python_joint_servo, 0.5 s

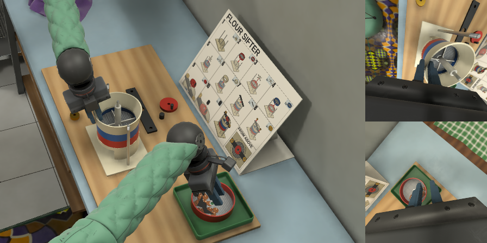R joints 103 24 -103 86 -105 75 76, 958 -34 158, 46 -9 -88, -19 -98 0, 20. L joints 114 53 -108 130 88 -84 9, 629 213 158, 21 9 -97, 89 40 23, 10. Torso joints 563. Base. Camera 779 -906 1369, 5 68 -73, 100 0 7
right.servo_j([1.804, 0.415, -1.805, 1.496, -1.837, 1.304, 1.330])
right.gripper.move(0.020)
left.servo_j([1.994, 0.932, -1.886, 2.262, 1.543, -1.467, 0.156])
left.gripper.move(0.010)
torso.move(0.563)
base.move(0.000, 0.000, 0.000)

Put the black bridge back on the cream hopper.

left.servo_j([2.014, 0.932, -1.864, 2.256, 1.576, -1.490, 0.146])
left.gripper.move(0.028)
